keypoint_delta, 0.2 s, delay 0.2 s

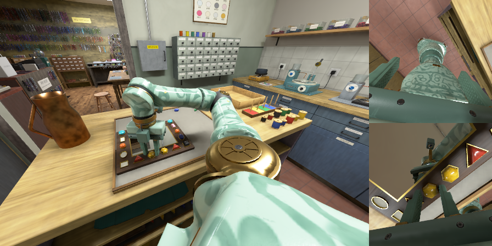R -120 320 325, 0 100 0, 100 0 -8, 32. L -294 35 -66, 0 100 0, 38 0 92, 110. Base. Head -68 32. Camera 1427, 0 52 85, 100 0 0

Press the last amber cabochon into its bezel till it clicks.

R500491499499501501499501501 L500500500 B500500500 E501500
